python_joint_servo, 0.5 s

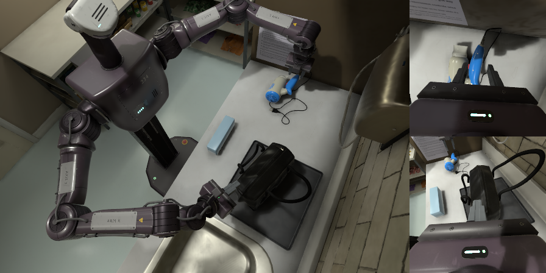R joints 83 51 -80 92 -44 28 -117, 583 -57 1139, 17 83 -53, 98 -19 1, 0. L joints 109 60 -125 60 -80 5 6, 503 591 1019, -3 21 -98, 99 14 1, 46. Torso joints 801. Base. Camera 690 -219 1907, -36 29 -89, 79 60 -12
right.servo_j([1.446, 0.882, -1.402, 1.611, -0.771, 0.484, -2.034])
right.gripper.move(0.000)
left.servo_j([1.905, 1.056, -2.184, 1.039, -1.389, 0.086, 0.104])
left.gripper.move(0.046)
torso.move(0.801)
base.move(0.000, 0.000, 0.000)

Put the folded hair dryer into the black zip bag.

right.servo_j([1.500, 0.633, -1.508, 1.759, -0.683, -0.175, -2.144])
left.servo_j([1.905, 1.055, -2.184, 1.040, -1.389, 0.085, 0.105])
